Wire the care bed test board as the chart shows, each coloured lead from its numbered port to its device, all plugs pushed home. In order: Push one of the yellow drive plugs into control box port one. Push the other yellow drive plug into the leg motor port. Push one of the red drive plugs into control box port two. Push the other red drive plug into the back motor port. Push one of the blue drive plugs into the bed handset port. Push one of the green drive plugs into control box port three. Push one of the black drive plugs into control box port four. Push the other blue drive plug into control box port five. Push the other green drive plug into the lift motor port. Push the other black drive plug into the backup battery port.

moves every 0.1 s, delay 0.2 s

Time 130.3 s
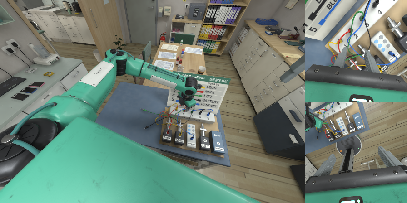C552 R595540294499600499591500459110e643499216 L550641351509600504535500406044e455562361 E524552

L455507511496516518500e495493501
L456508511497515517500
L456509512499515517500
L456511512500515518500
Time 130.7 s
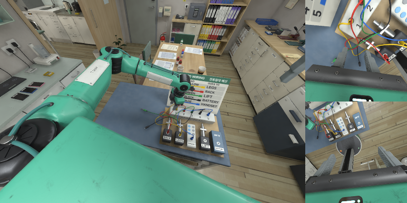C552 R595539294499600499591500459110e643499216 L531643355484599498512500401044e452559361 E524552

L457512512501515518500
L457514511502515517500e503498500
L458515511503515517500
L459517511503515517500
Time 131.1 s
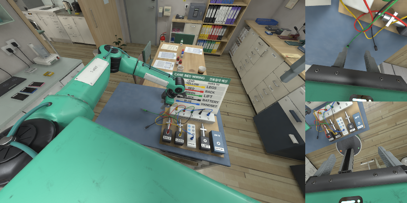C552 R595539294499600499591500459110e643499216 L515648360462592504492501400044e451559361 E524552

L460521511504514516500
L463525510505513514500
L470529508505511511500e508513498
L479531505503508508500e510518497
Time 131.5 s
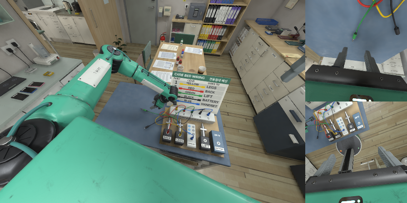C552 R595539294499600499591500459110e643498216 L495657366441578521467500406044e452562361 E524552

L489526503502504504500e505525496
L495519500e497526496
L498510499501501500500e497514498
Le500506499
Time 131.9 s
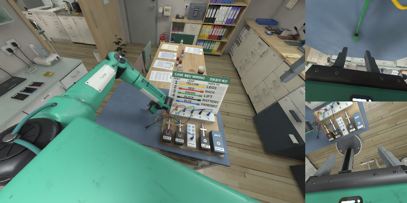C552 R595539294499600499591500459110e643499216 L487669368436571530458500409044e454568360 E524552

hold
hold
L495504503499499500478
L491509506
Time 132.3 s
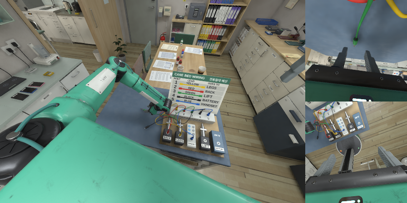C552 R595539294499600499591500459110e643499216 L487672368436570531457501410044e453572360 E524552

L490513507499498500500
L492514506
L495513503
L498511500
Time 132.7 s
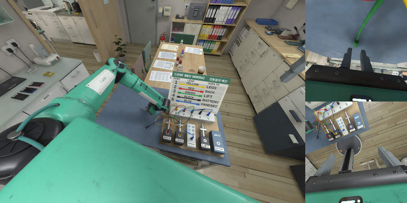C552 R595539294499600499591500459110e643499216 L484675370435571529459499409022e451574359 E524552

L500508499
L500505499e499508498
L499503499e498507498
hold
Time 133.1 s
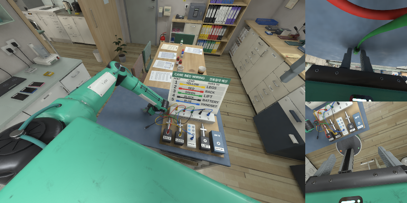C552 R595539294499600499591500459110e643499216 L483681371435571528459499409022e452578358 E524552

hold
L499501499500500499478
hold
L498501498
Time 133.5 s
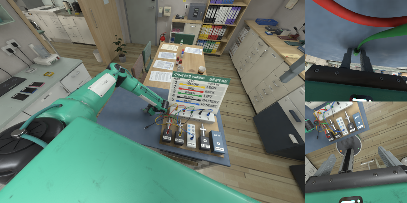C552 R595540294499600499591500459110e643499216 L484681372435570529459500409020e451579358 E524552

hold
hold
hold
L499492498
L501482498499499499500
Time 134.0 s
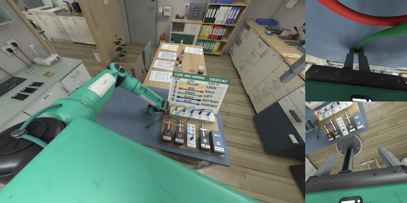C552 R595540294499600499591500459110e643499216 L484681372436571529459500409012e451579358 E524552

L506472496499497497500
L511466490498495495500
L519463485496493492500
L525464480495491489500e494481504
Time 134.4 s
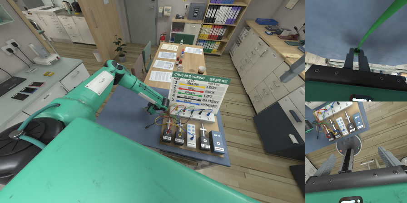C552 R595540294499600499591500459110e643499215 L485674371437572527461500408012e449575359 E524552

L529468477496490487500
L531471476496489486500
L532473475496489485500
L533476474497489484500
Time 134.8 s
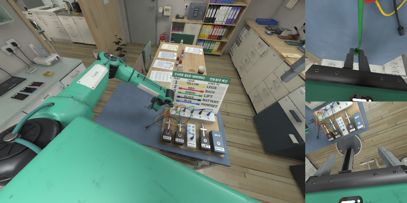C552 R595539294499600499591500459110e643498216 L496659363446583515472500404012e445566361 E524552

L534478474498489484500
L534479474498489484500e500498500
L535481474498488483500e501498500
L536482474499488483500
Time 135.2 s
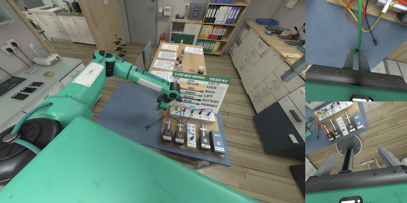C552 R595539294499600499591500459110e643498216 L511648352466594504489500401012e443565361 E524552

L536484474500489483500
L536485474501489483500
L537487474502489483500
L538489474503489483500e514506499
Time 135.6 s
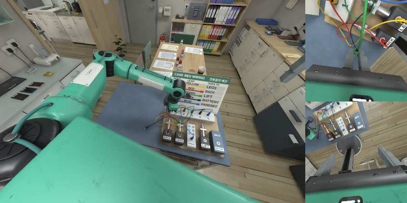C552 R595539294499600499591500459110e643499216 L527640341490599499507500400012e444566361 E524552

L538491473503489483500
L539492474504489483500
L538494475505489484500
L538497475505489484500
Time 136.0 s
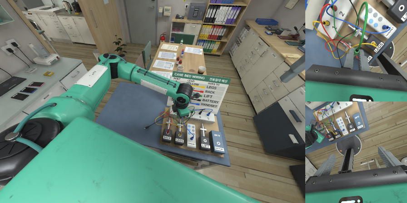C552 R595539294499600499591500459110e643499216 L544636330515599503524500403012e450568360 E524552

L538499475506489484500e530517492
L537502475507489484500
L537505476508489485500
L536509476508489485500
